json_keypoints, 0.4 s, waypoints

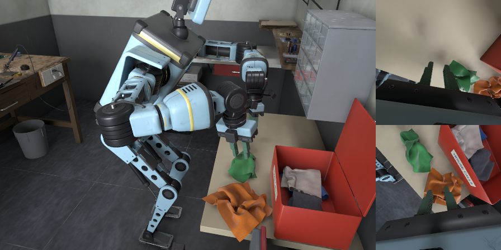R 436 -411 170, 22 13 -97, 91 -39 16, 28. L 475 -107 95, 8 -11 -99, 31 -94 13, 26. Base. Camera 430 -1146 672, -19 85 -49, 97 22 0
{"right": {"points": [409.2, -426.5, 286.4, 414.0, -401.9, 166.6, 457.9, -420.6, 174.3]}, "left": {"points": [465.2, -93.7, 214.1, 482.4, -128.2, 98.2, 467.9, -84.9, 92.3]}, "base": [0.0, 0.0, 0.000]}

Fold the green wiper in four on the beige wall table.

{"right": {"points": [395.8, -429.1, 277.7, 396.7, -407.1, 157.2, 443.4, -416.3, 165.6]}, "left": {"points": [476.7, -161.1, 178.4, 485.7, -197.0, 61.9, 485.8, -151.2, 56.9]}, "base": [-0.2, 0.0, 0.000]}
